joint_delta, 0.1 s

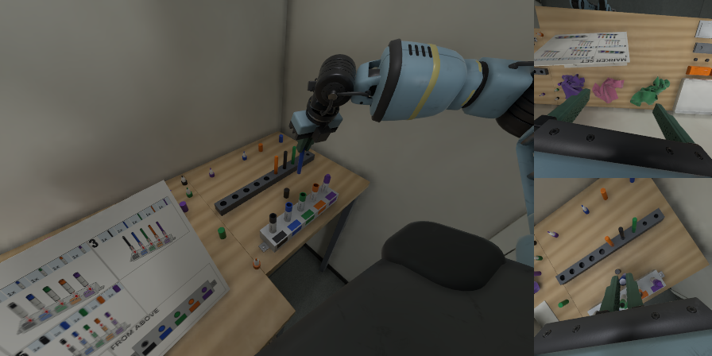R joints 147 65 -118 109 -95 73 54, 538 -375 210, 36 -6 -93, -18 -98 0, 12. L joints 4 141 41 73 134 -107 19, 464 374 490, 0 0 -100, 0 100 0, 110. Torso joints 411. Base. Head -31 42. Camera 183 -43 524, 63 -38 -67, -51 -86 0

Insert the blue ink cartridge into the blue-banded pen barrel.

R526495494594499517596488 L498499499502499502501500 T501 B500500500
